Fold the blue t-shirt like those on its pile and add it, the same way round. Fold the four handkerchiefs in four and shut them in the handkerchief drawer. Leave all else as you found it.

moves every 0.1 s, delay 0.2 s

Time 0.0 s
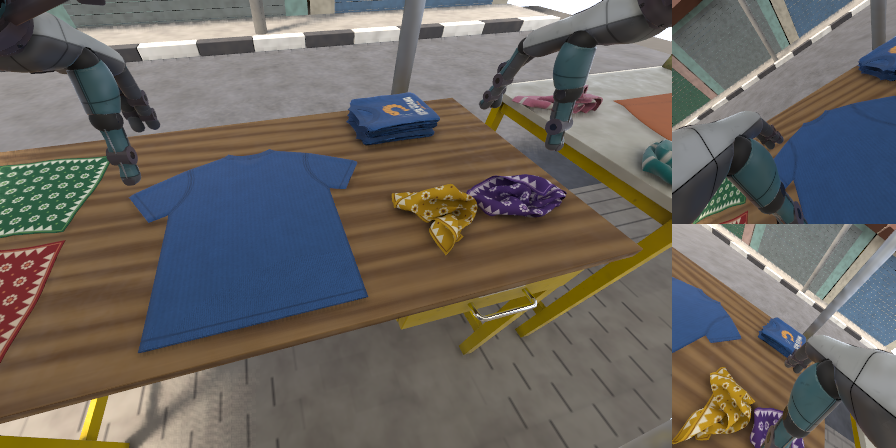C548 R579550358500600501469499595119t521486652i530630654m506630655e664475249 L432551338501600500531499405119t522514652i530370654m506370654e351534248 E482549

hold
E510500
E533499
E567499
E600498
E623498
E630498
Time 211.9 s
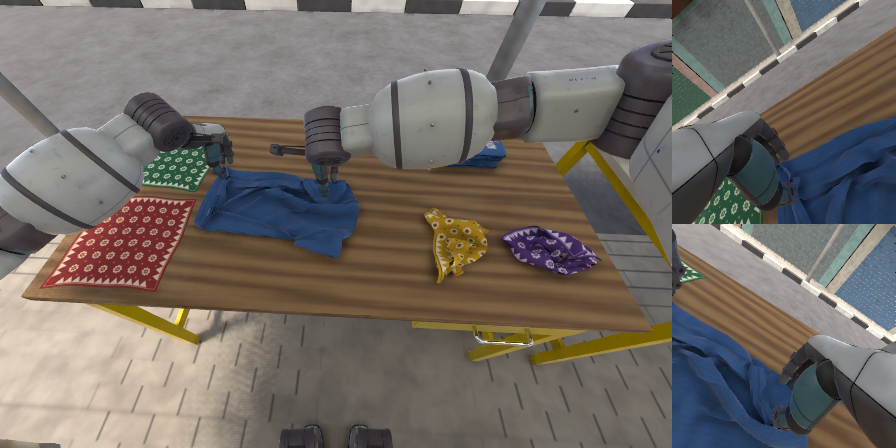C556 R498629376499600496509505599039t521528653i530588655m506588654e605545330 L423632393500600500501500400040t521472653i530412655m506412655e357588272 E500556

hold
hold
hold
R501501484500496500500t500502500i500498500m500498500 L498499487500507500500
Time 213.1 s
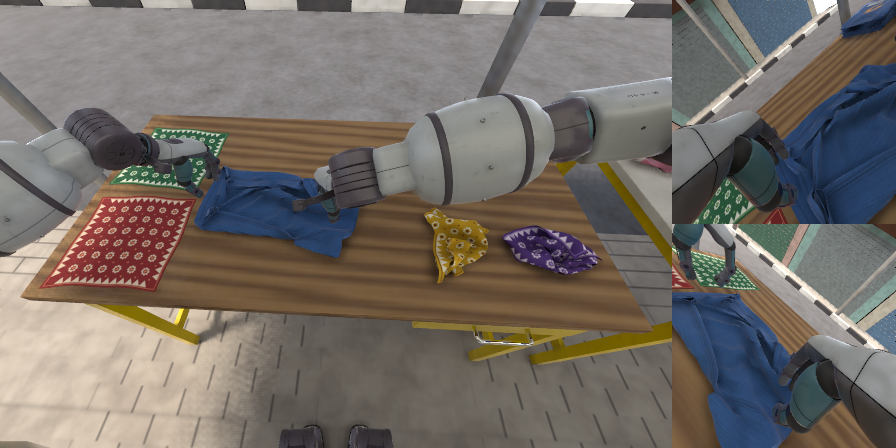C556 R501630351500600501473499596032t522533653i530585654m506586655e618543323 L416630372500600500465500406043t521474653i530410655m506410655e343574254 E500556

R502503463499489501500e510501493 L494498469499516500500
R501502477 L496499480499510499500
R500500492499498500500 L498500493499504499500
hold
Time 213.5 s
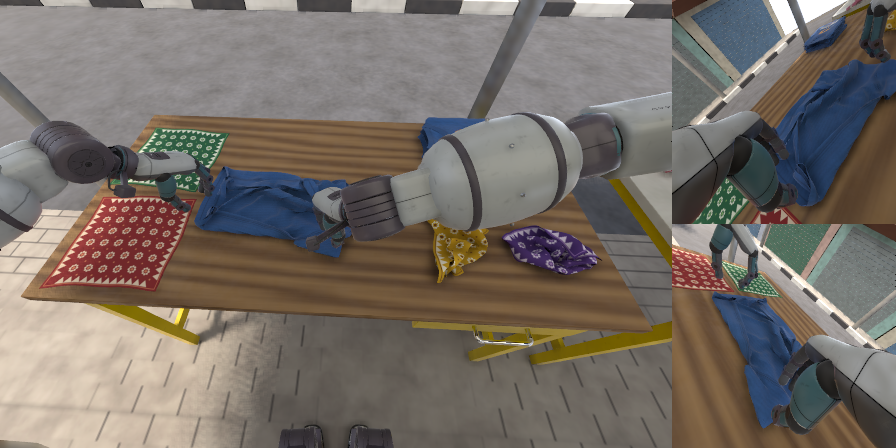C556 R501631336500600501458499591034t522531653i530585654m506585654e623543320 L413629360499600500445500417044t521474653i530410655m506410655e337563244 E500556

R500501501 L500501501
hold
hold
hold
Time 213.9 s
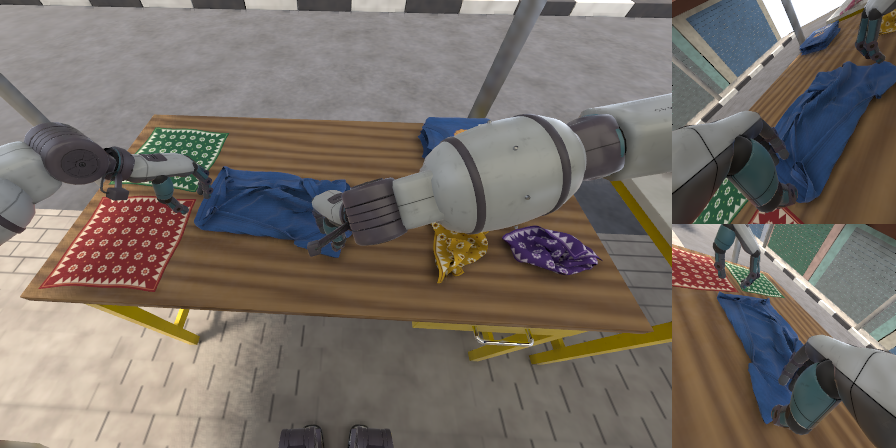C556 R501631334500600500457500590034t522531653i530585654m506585654e624543320 L413629359500600500444500417044t521474653i530410655m506410655e337561242 E500556

R500500500 L500499499
hold
hold
hold
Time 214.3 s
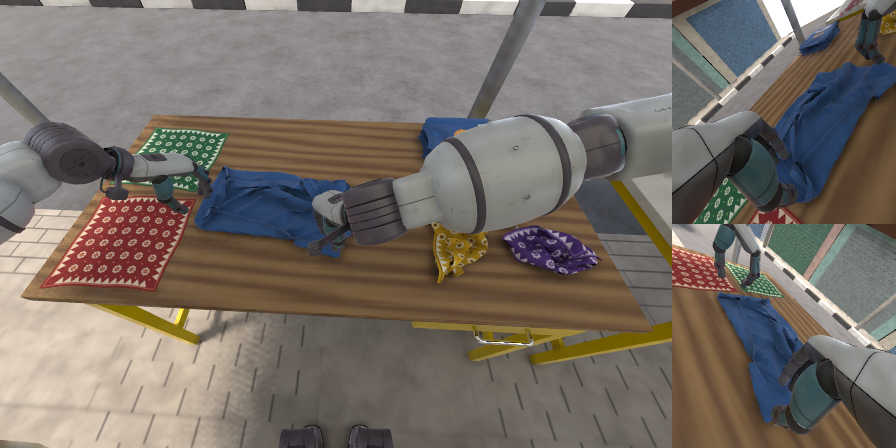C556 R501630334500600500457500590034t522531653i530585654m506585654e623543320 L413629359500600500444500417044t521474653i530410655m506410655e337561243 E500556

R500501500 L501501500500507500500t500499500i500501500
R500502500 L502502500500514500500
L503503501500517500500
R500502500 L502503502500517500500
R500502500 L502502501500517500500
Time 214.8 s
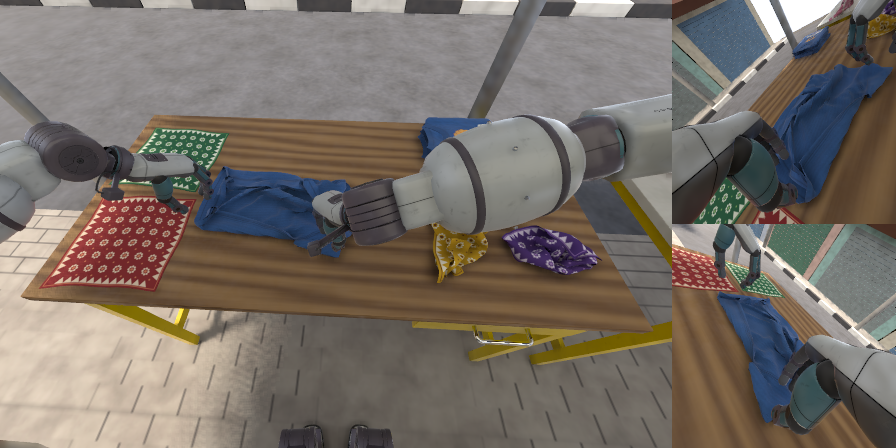C556 R501631334500600500457500591034t522531653i530585654m506585654e623544320 L414629359500600500436500423043t521473653i530411655m506410655e337562244 E500556

R500502500 L502501501500517500500
R499502501 L502502501499517500500
R499502501 L502502501499516500500e506508513
R500502501 L502503501499516500500
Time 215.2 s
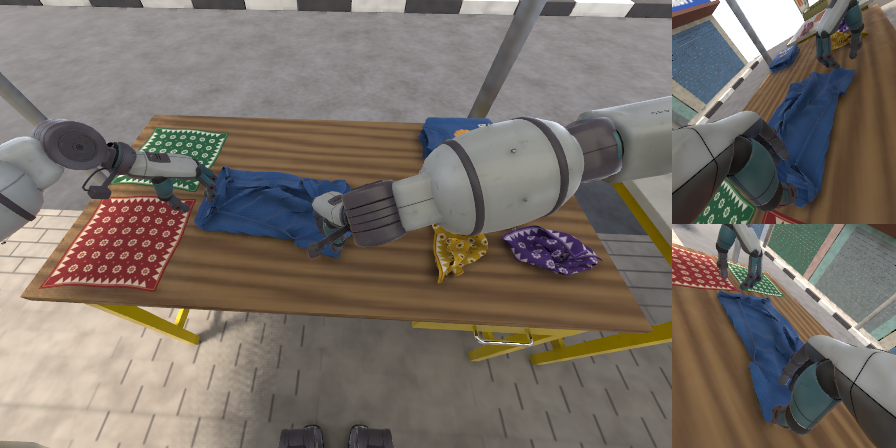C556 R501632334500600500457500591034t522531653i530585654m506585654e623544320 L415630359500600501419500442042t521473653i530411655m506410655e339566247 E500556

R500502500 L502502501500516500500
R500502500 L503503500500517500500
R500502500 L502502501500517500500
R500502501 L502502501499517500500
